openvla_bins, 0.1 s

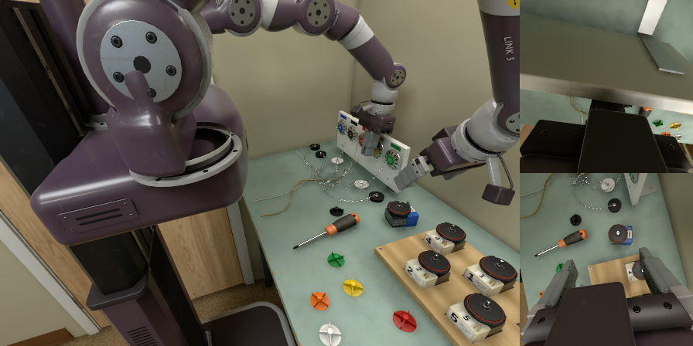R 335 8 521, -2 42 91, 98 -19 11, 94. L 335 -68 798, -5 87 49, 26 49 -83, 5. Base. Camera 528, -11 -84 -53

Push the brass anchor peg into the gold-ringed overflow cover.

128 128 128 128 128 128 255 128 128 128 128 128 128 16 128 128 128
